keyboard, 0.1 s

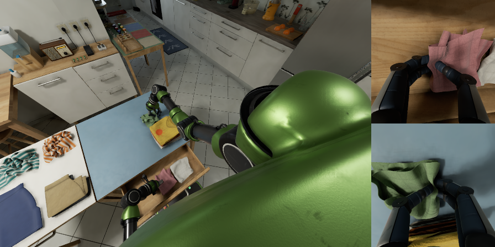R -230 784 564, 0 100 0, 90 0 44, 0, tips 0 -7 143, 12 8 145, -12 8 145. L -182 888 80, 7 99 16, 81 -15 57, 7, tips 0 13 144, 12 -11 145, -12 -12 146. Base. Camera 1620, 0 85 53, 100 0 0

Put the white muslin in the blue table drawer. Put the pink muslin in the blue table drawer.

L> a2 s2 k1 j1 z16 middle 0 -1 0
